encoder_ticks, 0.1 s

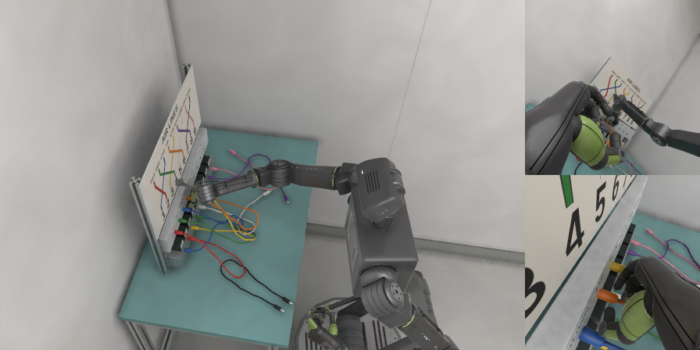R joints 72 24 -62 56 25 -98 130, 677 -315 164, 44 2 -90, -16 -98 -9, 16, tips 17 25 106, 17 69 107, 6 44 74, -10 40 65, -22 40 57. L joints -48 14 28 134 143 -62 -30, 210 182 249, 8 -99 9, -87 -11 -49, 17, tips 17 -25 106, 17 -69 108, 6 -44 75, -10 -40 66, -21 -39 59. Torso joints 455. Base. Camera 370 875 1746, 1 -64 -77, -100 0 -2
2871,2316,1347,2690,2333,935,3529,16,17,25,106,17,69,107,6,44,74,-10,40,65,-22,40,57,1500,2202,2371,3574,3670,1339,1701,17,17,-25,106,17,-69,108,6,-44,75,-10,-40,66,-21,-39,59,455,0,0,2048

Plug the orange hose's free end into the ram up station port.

2871,2338,1355,2723,2350,935,3496,18,17,24,106,17,72,107,6,44,74,-10,41,66,-22,40,59,1499,2202,2371,3575,3670,1340,1701,17,17,-24,106,17,-69,108,6,-44,75,-10,-40,66,-21,-39,59,455,0,0,2048
